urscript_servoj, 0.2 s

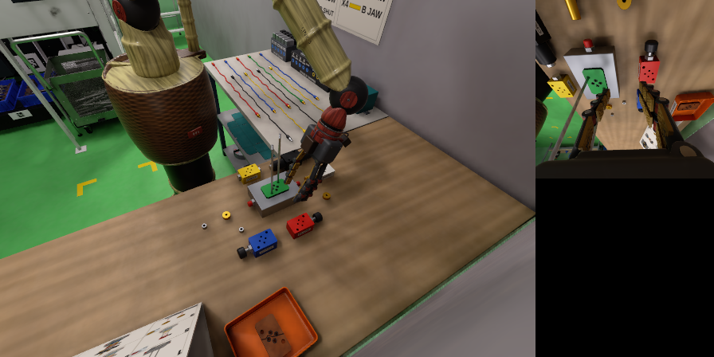R joints -13 39 37 60 -24 59 135, 672 49 123, -12 -38 -92, 96 -29 0, 60. Torso joints 330. Base. Camera 937 -314 650, -48 46 -74, 69 72 0
servoj([-0.2248, 0.6758, 0.6525, 1.0406, -0.4192, 1.0246, 2.3555])
rq_move(139)
set_torso([0.330])
set_base([0.000, 0.000, 0.0000])

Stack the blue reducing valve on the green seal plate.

servoj([-0.1624, 0.7176, 0.6460, 1.0115, -0.4779, 1.0187, 2.3330])
rq_move(140)
set_base([0.000, 0.000, 0.0001])
